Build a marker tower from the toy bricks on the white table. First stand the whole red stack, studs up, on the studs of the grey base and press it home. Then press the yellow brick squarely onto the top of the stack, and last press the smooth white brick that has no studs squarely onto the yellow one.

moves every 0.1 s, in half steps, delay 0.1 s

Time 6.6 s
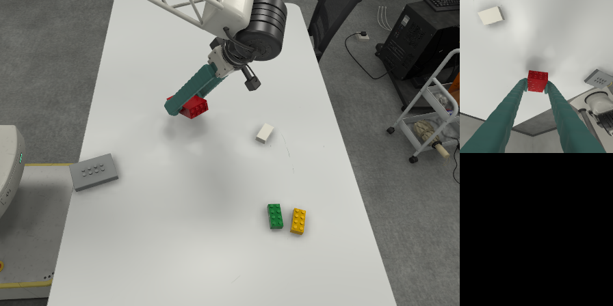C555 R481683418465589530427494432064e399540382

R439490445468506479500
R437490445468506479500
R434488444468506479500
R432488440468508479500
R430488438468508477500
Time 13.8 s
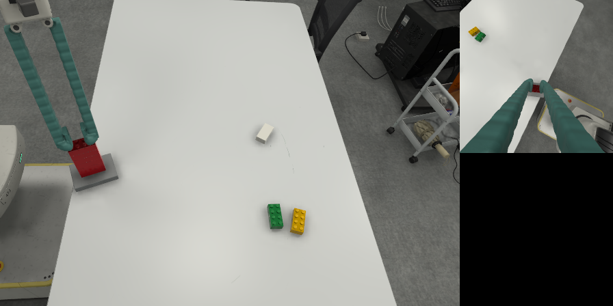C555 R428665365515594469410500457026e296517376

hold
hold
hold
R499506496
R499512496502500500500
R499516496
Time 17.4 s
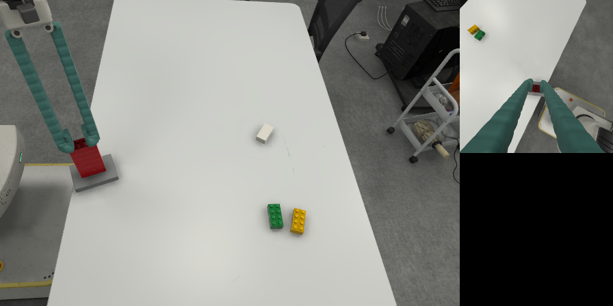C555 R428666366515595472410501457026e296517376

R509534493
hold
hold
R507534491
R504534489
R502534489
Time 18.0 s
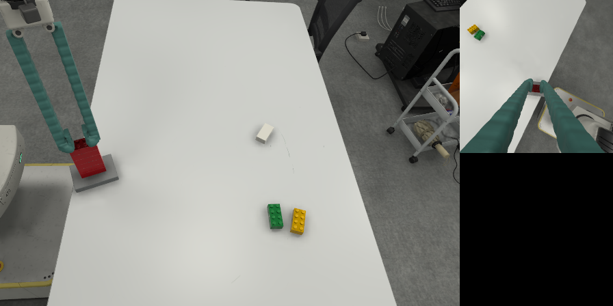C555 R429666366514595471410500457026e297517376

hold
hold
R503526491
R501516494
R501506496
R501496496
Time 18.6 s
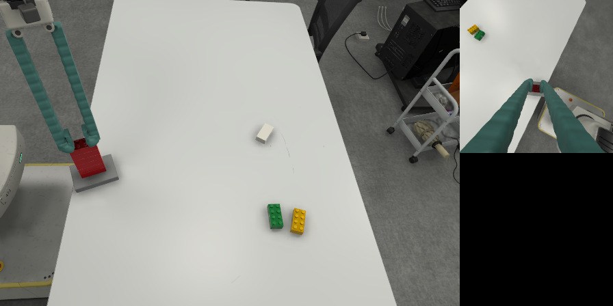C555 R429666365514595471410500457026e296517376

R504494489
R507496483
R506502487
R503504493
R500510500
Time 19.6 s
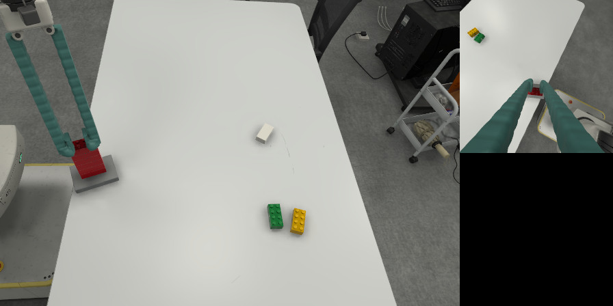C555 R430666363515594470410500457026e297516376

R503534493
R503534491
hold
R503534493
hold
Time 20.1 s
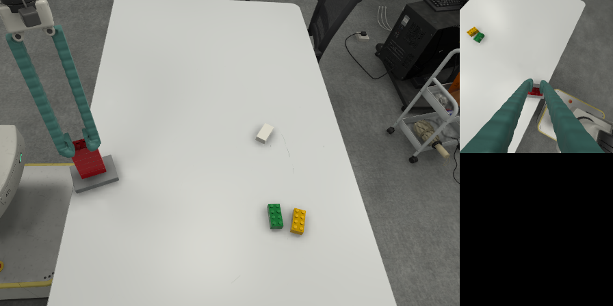C555 R430666362514595471410500457026e298516377

hold
hold
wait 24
R501534494
R501534492499500496500
R498534490501500494500
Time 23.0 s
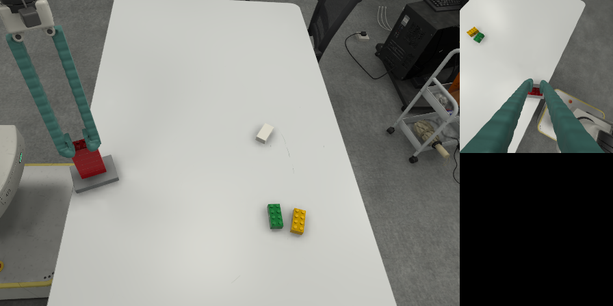C555 R430666362515595471410501457026e297517377

hold
R498534490497502494500
hold
R499534492497500496500
hold
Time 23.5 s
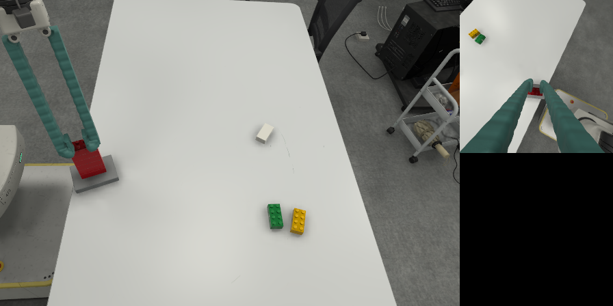C555 R430666362516594471410502457026e295517376

hold
R503534491498500498500
R505534493496500503500
R507534493494500503500
R509534494494500503500
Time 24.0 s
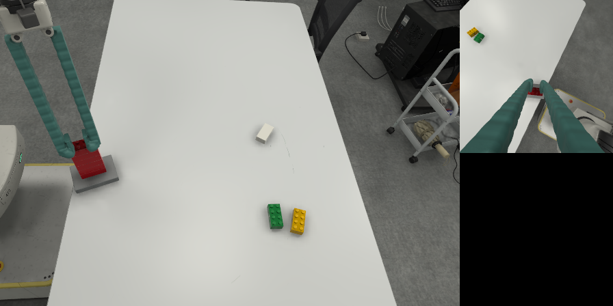C555 R430666362514595471410500457026e298516377

R509534494494500503500
R509534494495500505500
hold
hold
hold
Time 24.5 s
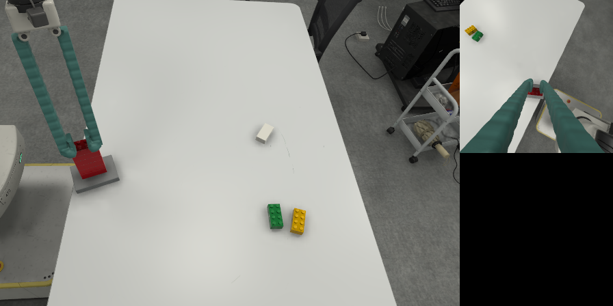C555 R431666362512595470410498457026e301516377

R503534493498502498500
R501534492497502496500
R501534492499500496500
R500534490497500496500
hold
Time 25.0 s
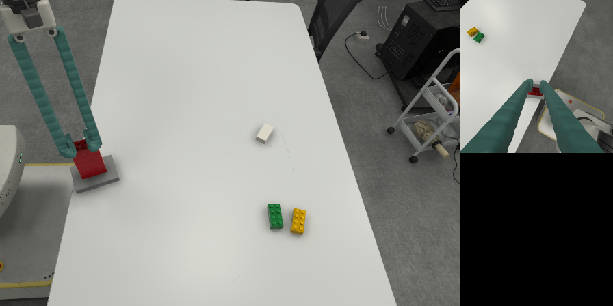C555 R431666362514595471410501457026e298516377

hold
hold
R501534492
hold
hold
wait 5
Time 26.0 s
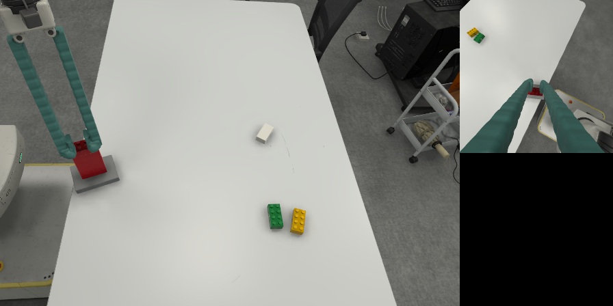C555 R431666361515594470410500457026e298516377

hold
hold
R501534494
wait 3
R501534492
hold
R503534491
hold
hold
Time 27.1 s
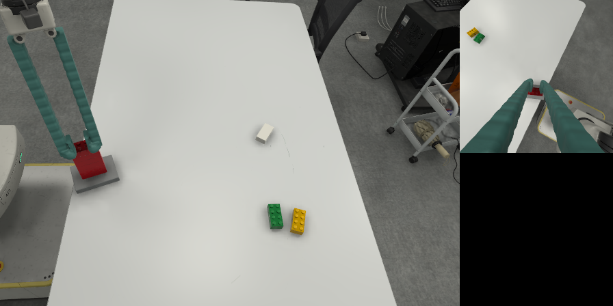C555 R431666361514594470410500457026e298516377

hold
hold
hold
R501534494
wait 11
R499534496
R500534498
hold
hold
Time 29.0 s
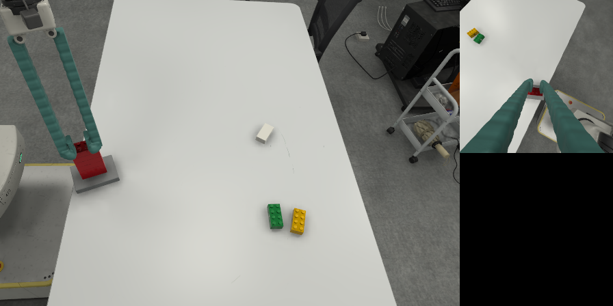C555 R431666361515594470410500457026e298516377

hold
hold
hold
hold
hold
hold
hold
hold
hold
R500534498
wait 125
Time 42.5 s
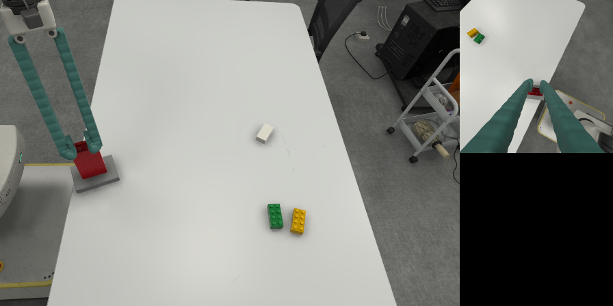C555 R431666361515594470410500457026e298516377

hold
hold
hold
hold
hold
hold
hold
hold
hold
hold
hold
hold
hold
hold
hold
hold
hold
hold
hold
hold
hold
hold
hold
hold
hold
hold
hold
hold
hold
hold
hold
hold
hold
hold
hold
hold
hold
hold
hold
hold
hold
hold
hold
hold
hold
hold
hold
hold
hold
hold
hold
hold
hold
hold
hold
hold
hold
hold
hold
hold
hold
hold
hold
hold
hold
hold
hold
hold
hold
hold
hold
hold
hold
hold
hold
hold
hold
hold
hold
hold
hold
hold
hold
hold
hold
hold
hold
hold
hold
hold
hold
hold
hold
hold
hold
hold
hold
hold
hold
hold
hold
hold
hold
hold
hold
hold
hold
hold
hold
hold
hold
hold
hold
hold
hold
hold
hold
hold
hold
hold
hold
hold
hold
hold
hold
hold
hold
hold
hold
hold
hold
hold
hold
hold
hold
hold
hold
hold
hold
hold
hold
hold
hold
hold
hold
R498534498
hold
R498536498
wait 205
R498536498
hold
hold
hold
hold
hold
hold
hold
hold
hold
hold
hold
hold
hold
hold
hold
hold
hold
hold
hold
hold
hold
hold
hold
hold
hold
hold
hold
hold
hold
hold
hold
hold
hold
hold
hold
hold
hold
hold
hold
hold
hold
hold
hold
hold
hold
hold
hold
hold
hold
hold
hold
hold
hold
hold
hold
hold
hold
hold
hold
hold
hold
hold
hold
hold
hold
hold
hold
hold
hold
hold
hold
hold
hold
hold
hold
hold
hold
hold
hold
hold
hold
hold
hold
hold
hold
hold
hold
hold
hold
hold
hold
hold
hold
hold
hold
hold
hold
hold
hold
hold
hold
hold
hold
hold
hold
hold
hold
hold
hold
hold
hold
hold
hold
hold
hold
hold
hold
hold
hold
hold
hold
hold
hold
hold
hold
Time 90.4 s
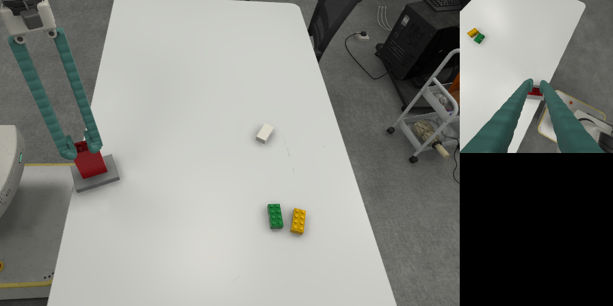C555 R431666361515594470410501457026e298516377

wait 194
R498534500
R498536502
hold
hold
hold
hold
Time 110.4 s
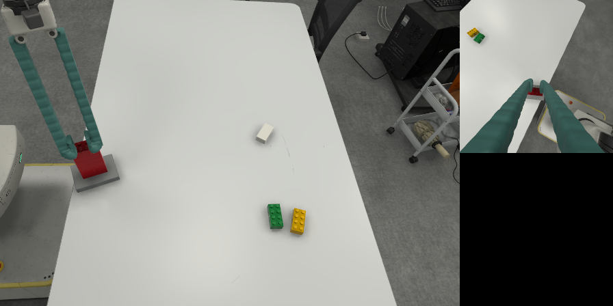C555 R431667362515594470410500457026e299516377

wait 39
R498520500
R498502500
R498480498
R500460498
R500452500
R500462500
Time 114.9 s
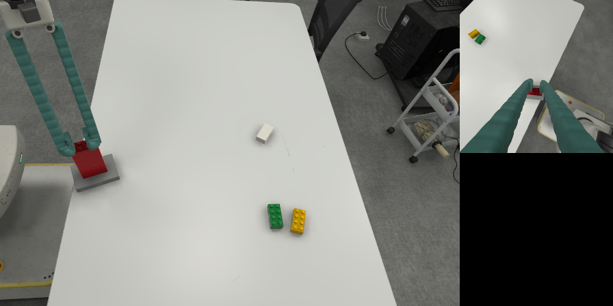C555 R431661362515594470410501457026e295517376

R500478500
hold
hold
hold
hold
hold
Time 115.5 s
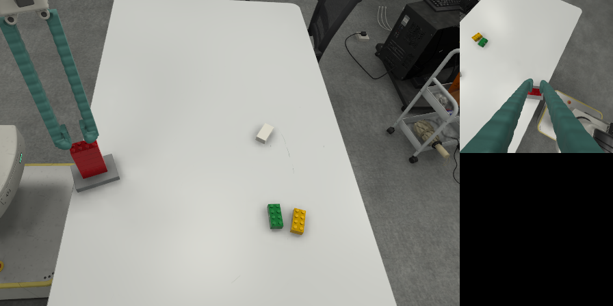C555 R431657362515594469410500457026e294517376

R500504500
hold
hold
hold
R506476499500498500540
R516456498500496500540
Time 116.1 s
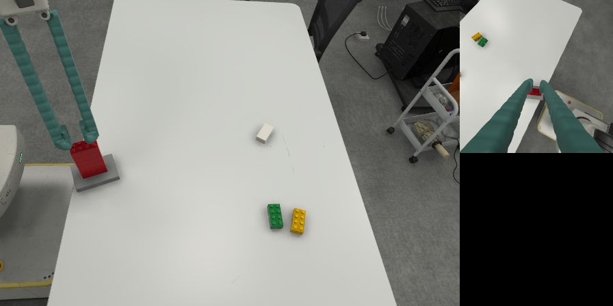C555 R431656361515594469410500456026e294517376

R549462492500490500540
R585486487500482500540
R607510483498480500540
R609522483498480498540
R609528483497480496540
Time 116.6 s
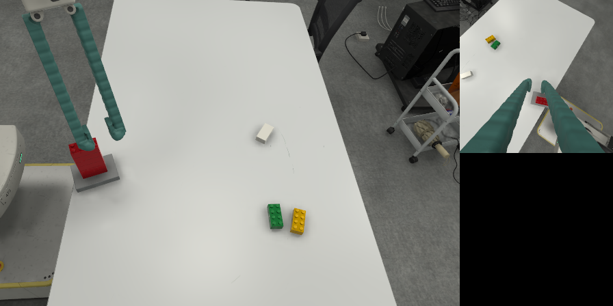C555 R452653358518594472417500444046e310516378

R609528483497478496540
R609530483497478496539
R611530483497478496500
R608528481499478494500
R609528483499478494500
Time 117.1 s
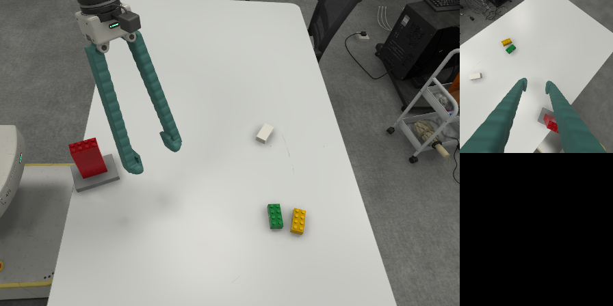C555 R480660354523594476429499430082e334518378

R609528483499480494500
R609530483497480494500
R609528483497478494500
R609528483499478494500
R609530483499478496500
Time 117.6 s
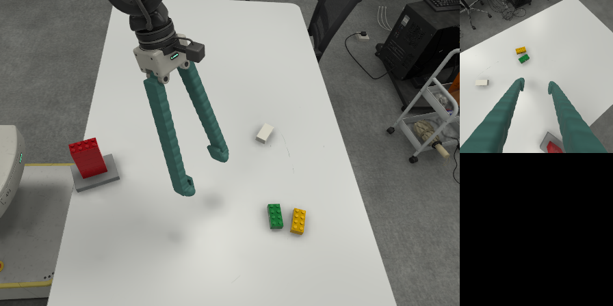C555 R508667349528594480443500418094e358523376

R609528483499480496500
R609528483497480494500
R609528483497480494500
R609528485499478494500
R609530483499478496500
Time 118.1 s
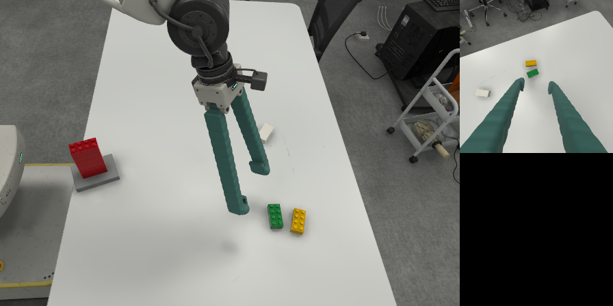C555 R536674345532594486459500409094e382532371

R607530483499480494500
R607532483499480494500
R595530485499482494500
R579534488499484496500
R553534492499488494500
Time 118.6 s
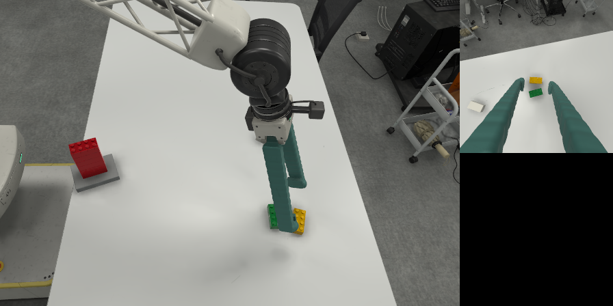C555 R562683340534593491475500403094e404544366

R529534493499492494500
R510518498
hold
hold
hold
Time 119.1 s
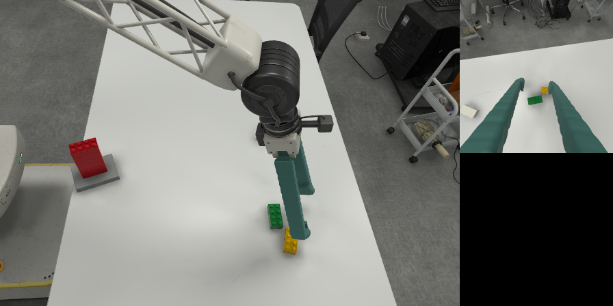C555 R566687340537593492479500402094e407545365

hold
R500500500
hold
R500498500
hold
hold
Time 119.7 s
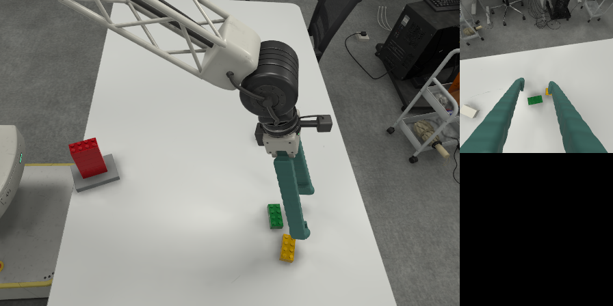C555 R566687340537593492479500402094e407545365

hold
R492488487
R483478470
R467476446500498500500
R459484430500496502500
R460494427
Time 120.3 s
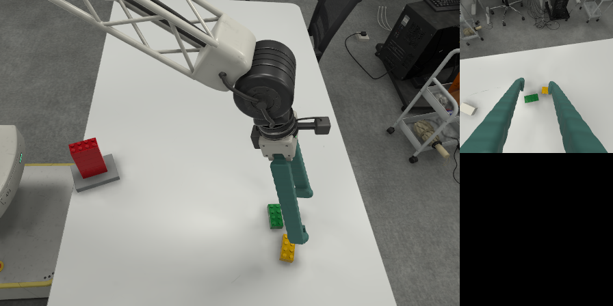C555 R561683332537593493480500402094e401542361

R470508438500498502500
R488520461
R503524483
R508520499498500500500
hold
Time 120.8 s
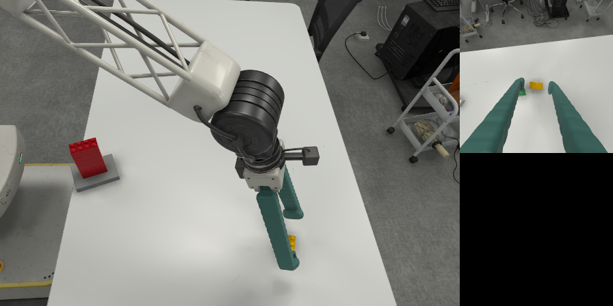C555 R557687321537593494481501402094e401543356

hold
hold
hold
R504522499500500500490
R510542496
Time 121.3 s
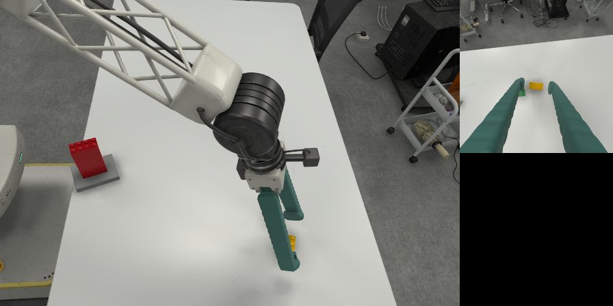C555 R557687321537593493481500402094e402543356

R514556496
R512548496
R510542498498500500500
R506530499
R504514499500500500500
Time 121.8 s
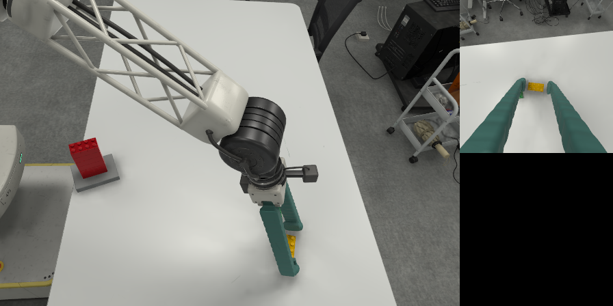C555 R560700320536593493482500402084e408548355

hold
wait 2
R500500500500500500460
R500500500500500500460
R500500500500500500460
hold
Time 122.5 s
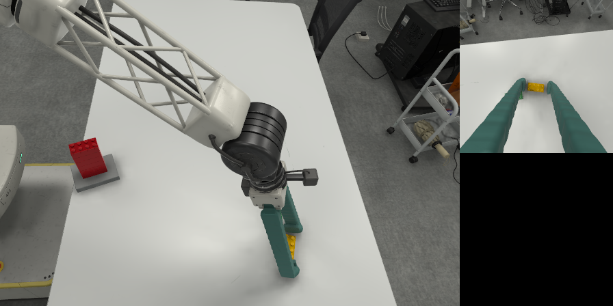C555 R560701320536593493482500402083e409548355

hold
R500498500500500500460
R500498500500500500460
R500500500500500500490
R500500500500500500490
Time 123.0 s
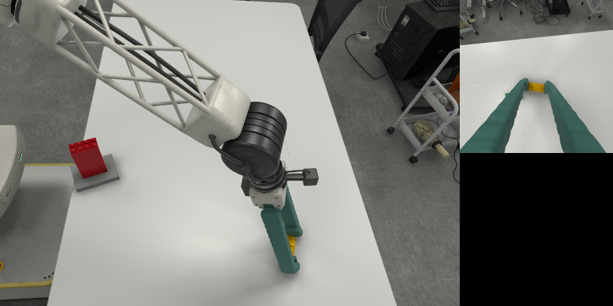C555 R560701320536593493482500402063e409548355

R500500500500500500490
hold
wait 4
R500474500500502500500
R496448503500504500500
R475424510500510500500
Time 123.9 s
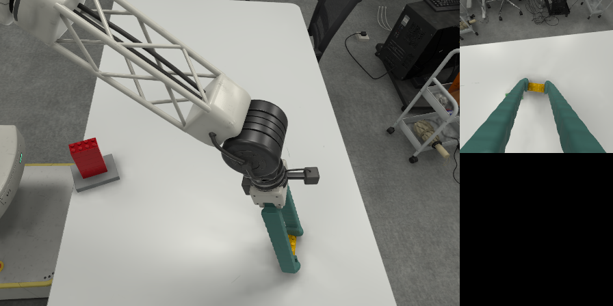C555 R560696320536593493480500402063e407547355

R452424516500516500500
R427432524498520500500
R410452530500520502500
R400466534501520504500
R398470534501518504500
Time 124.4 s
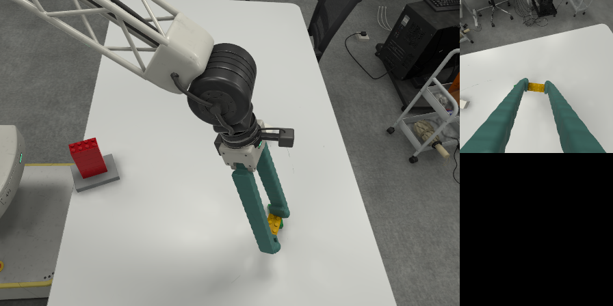C555 R541681327536592486464500407063e386534364

R396474537501518504500
R396474535501520504500
R396474537503520504500
R398474534503520506500
R398472534503520506500
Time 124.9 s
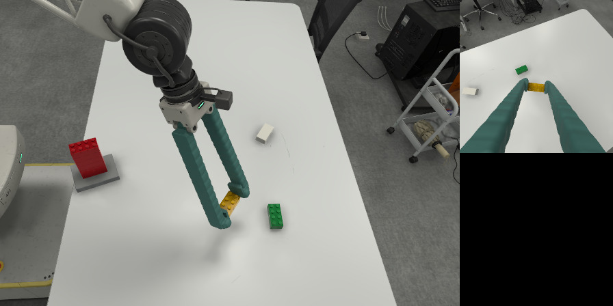C555 R514674336534592481449501414063e362524372

R398474536501520504500
R398474534501520504500
R398474536501520504500
R398474534503520504500
R398472534503520504500
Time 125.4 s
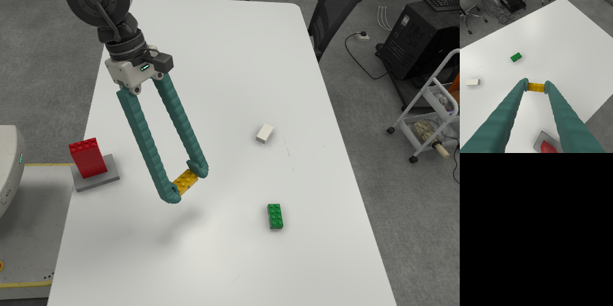C555 R487667345530592475434500425063e338518377

R398472534503518504500
R398474536503520506500
R396474537503520506500
R398474536503520504500
R398472534503520504500
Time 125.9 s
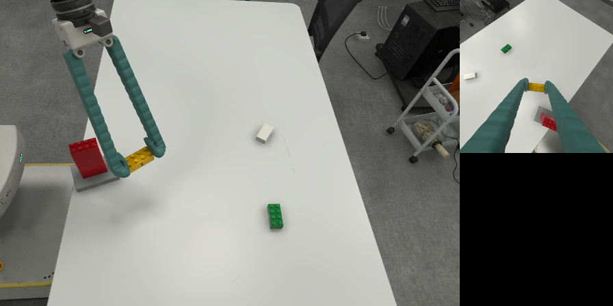C555 R461660355525592470422501437063e314516379

R398474536503520504500
R398476536503520506500
R398480536503520506500
R410496532503518506500
R427512526503516504500
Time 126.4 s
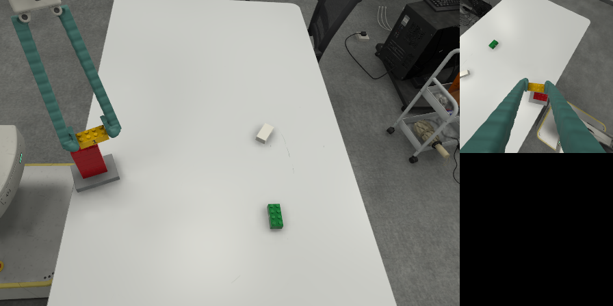C555 R435655364520592467413501451063e294517375

R458528515503512504500
R485532506503508504500
R500526502
hold
hold
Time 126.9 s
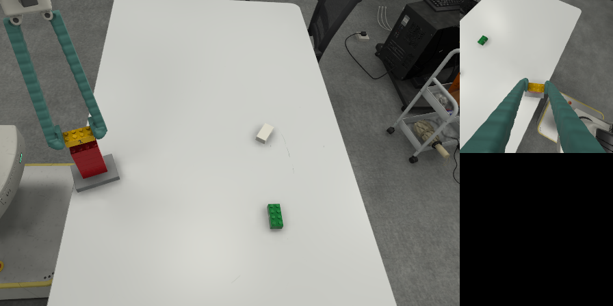C555 R429661365516593467410500457063e295517375

hold
hold
R500512500
R500524500
R502526500
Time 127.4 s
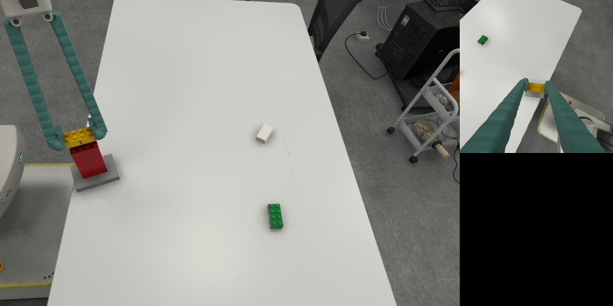C555 R429663365516593466410500457063e296517375

R502518500502498502500
hold
hold
hold
R498502500498502498500
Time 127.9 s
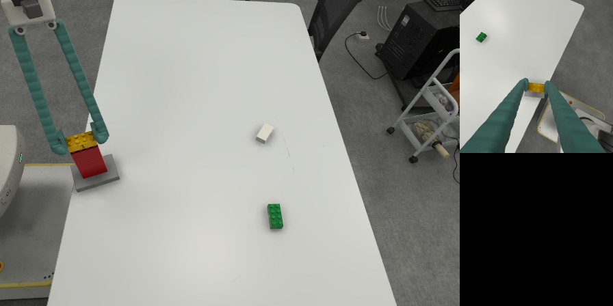C555 R430665365516593468410500456063e297517376

hold
hold
hold
hold
R502502498
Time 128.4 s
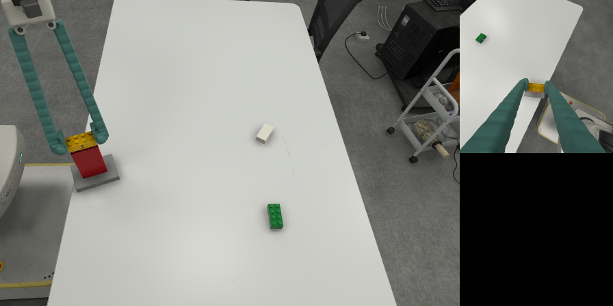C555 R429666365516593467410500457063e297517376

R502504498502500502500
R502506500
R500504500
R500504500
hold
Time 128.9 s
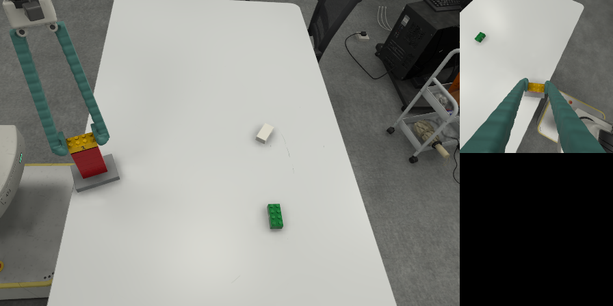C555 R430666365515593468410500457063e298516376

hold
R500504498500500500517
hold
hold
hold
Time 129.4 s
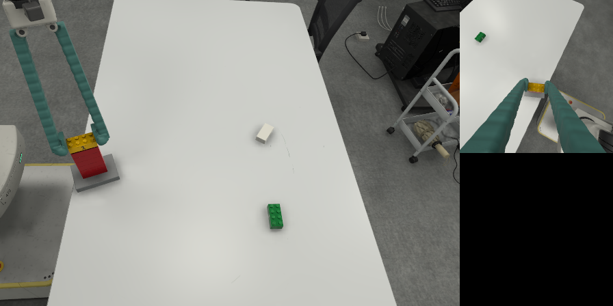C555 R430666365515593468410500457063e298516376

R500502500
hold
hold
hold
hold
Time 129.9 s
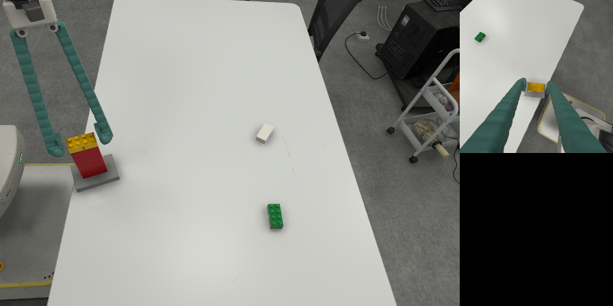C555 R430667365515593468410500457080e298516376

hold
R500480500
R500462500
R498456500
R500466500
R500480498
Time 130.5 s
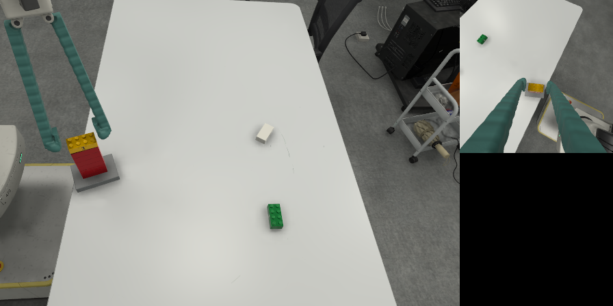C555 R430660365515593468410500457080e295517375

hold
hold
hold
R498500502507500503460
R498500502513500506460
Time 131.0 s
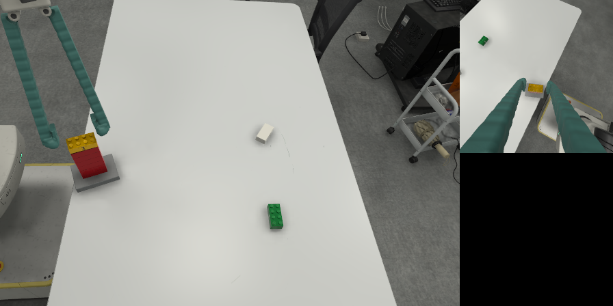C555 R429658365515594469410500457080e295517375

R500500500520500511460
R498502502526500512500
R498500502528500514460
R499500504527500514460
R501500504525500514464
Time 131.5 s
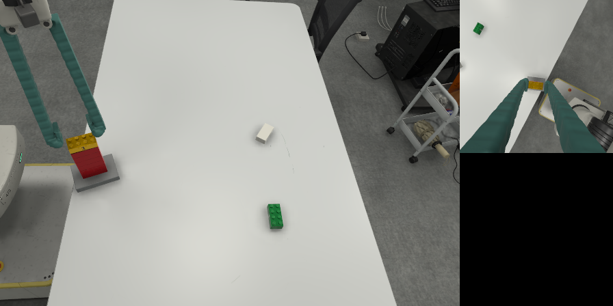C555 R429658366504600492410500457053e301516379

R499500504522500511500
R498500502516500510500
R498502502511500506500
R502508502
R498512500
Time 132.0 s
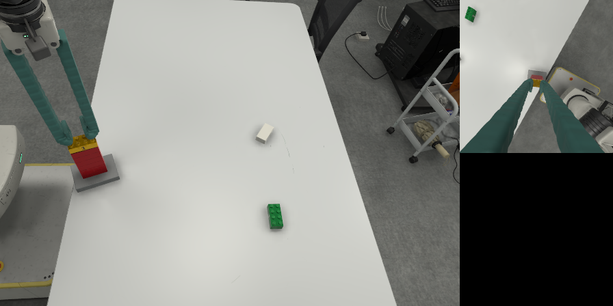C555 R429659366497600507410501457026e310516378

R498512500
R500510498500500500500
hold
hold
hold
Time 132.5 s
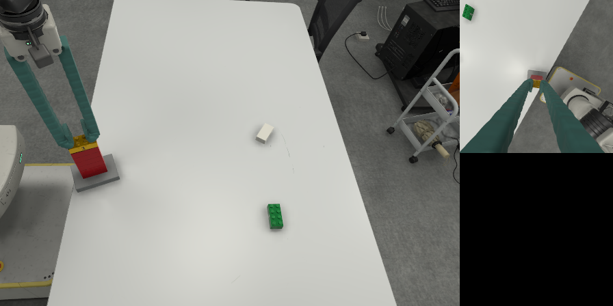C555 R429661366497600507410500457026e311516378

R500504500
R500510500500500502500
R500514500502500502500
R502518498504500499500
R500526498504500497500
R500530498504500497500
